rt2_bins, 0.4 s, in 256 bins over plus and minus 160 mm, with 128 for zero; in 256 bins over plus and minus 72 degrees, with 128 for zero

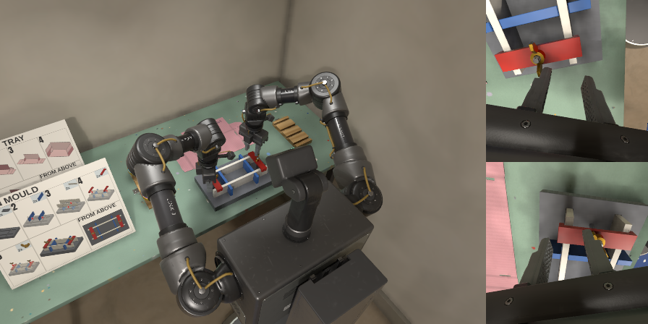R 575 -238 103, 0 0 -100, -94 -33 0, 40. L 509 -1 103, 0 0 -100, -90 43 0, 40. Base. Camera -260 383 1197, 55 -38 -75, -54 -84 3

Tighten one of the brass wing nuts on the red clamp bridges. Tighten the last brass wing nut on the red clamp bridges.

0 108 126 128 128 128 128 163 143 114 127 128 128 128 163 128 128 128
